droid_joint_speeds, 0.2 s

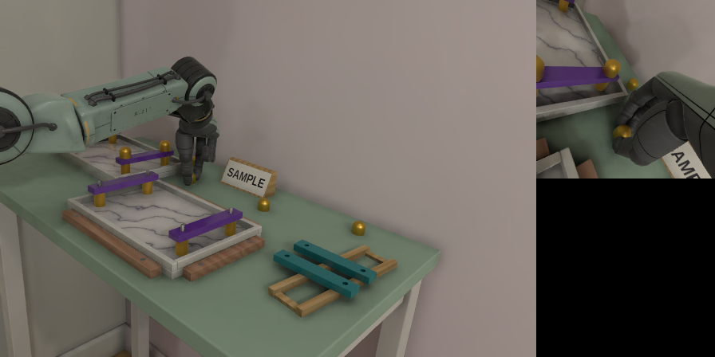R joints -2 30 72 25 -73 -39, 740 119 882, 0 4 -100, 76 65 3, 16, tips 20 39 148, 31 74 150, 8 75 149, -13 48 74. Torso joints 686. Camera 153 -647 1228, 70 63 -33, 69 -72 9

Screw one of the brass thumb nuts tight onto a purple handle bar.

[0.01, -0.05, 0.34, -0.03, -0.26, 0.11, 0.99, 0.000, 0.000, 0.000, 0.000, 0.000, 0.000, 0.000, 0.000, 0.000, 0.000, 0.005, -0.006, 0.000]
